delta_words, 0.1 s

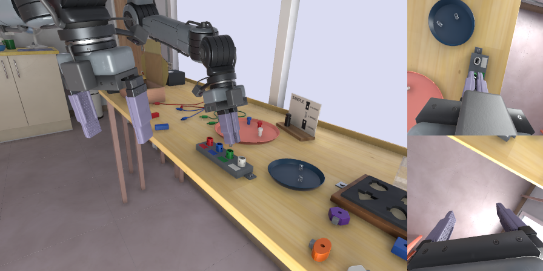R -136 148 350, 11 99 5, 93 -8 -37, 94. L 71 243 528, 19 94 -29, -83 -1 -56, 7. Base. Camera 312, 1 41 91, 100 -1 0

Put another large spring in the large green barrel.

R right 0 L down 4 tipaway 0 close 1 B500500500
